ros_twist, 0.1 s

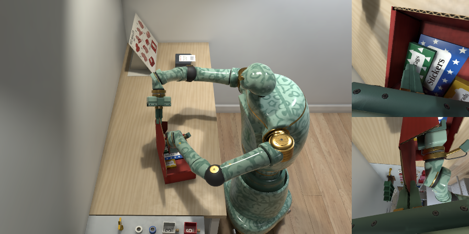R 611 -30 279, 11 67 -73, -98 -6 -21, 2. L 565 -67 47, 12 -54 -83, -5 84 -55, 0. Base. Camera 682 1051 1389, -10 -70 -71, -99 16 -2

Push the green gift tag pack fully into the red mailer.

right_twist: {linear: {x: 0.000, y: 0.000, z: 0.000}, angular: {x: 0.00, y: 0.00, z: 0.00}}
right_gripper: {position: 0.000}
left_twist: {linear: {x: -0.002, y: 0.021, z: -0.005}, angular: {x: 0.00, y: 0.00, z: 0.00}}
left_gripper: {position: 0.000}
cmd_vel: {linear: {x: 0.000, y: 0.000}, angular: {z: 0.00}}
